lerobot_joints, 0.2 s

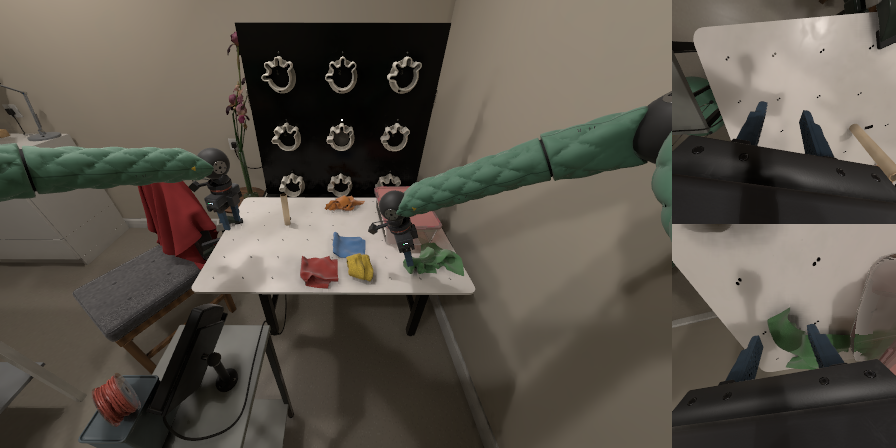R joints 109 32 -132 105 -90 74 -23, 751 -213 67, 1 -34 -94, 100 4 0, 60. L joints 106 55 -116 98 -83 75 115, 804 381 151, 0 0 -100, 96 -27 0, 44. Torso joints 644. Base. Head 2 36. Camera 152 6 637, 80 3 -60, 4 -100 0
{"right_j1.pos": 109.3, "right_j2.pos": 31.7, "right_j3.pos": -132.3, "right_j4.pos": 105.3, "right_j5.pos": -90.3, "right_j6.pos": 73.6, "right_j7.pos": -23.4, "right_grip.pos": 55, "left_j1.pos": 105.5, "left_j2.pos": 55.0, "left_j3.pos": -116.2, "left_j4.pos": 98.4, "left_j5.pos": -83.3, "left_j6.pos": 75.0, "left_j7.pos": 115.1, "left_grip.pos": 40, "t1.pos": 643.5, "forward.pos": 0.0, "left.pos": 0.0, "turn_left.pos": 0.0, "pan.pos": 2.0, "tilt.pos": 36.1}

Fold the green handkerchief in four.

{"right_j1.pos": 105.2, "right_j2.pos": 33.8, "right_j3.pos": -128.9, "right_j4.pos": 104.9, "right_j5.pos": -93.9, "right_j6.pos": 75.9, "right_j7.pos": -23.2, "right_grip.pos": 55, "left_j1.pos": 105.5, "left_j2.pos": 55.1, "left_j3.pos": -116.2, "left_j4.pos": 98.4, "left_j5.pos": -83.3, "left_j6.pos": 75.0, "left_j7.pos": 115.0, "left_grip.pos": 40, "t1.pos": 643.1, "forward.pos": 0.0, "left.pos": 0.0, "turn_left.pos": 0.0, "pan.pos": 1.9, "tilt.pos": 36.0}
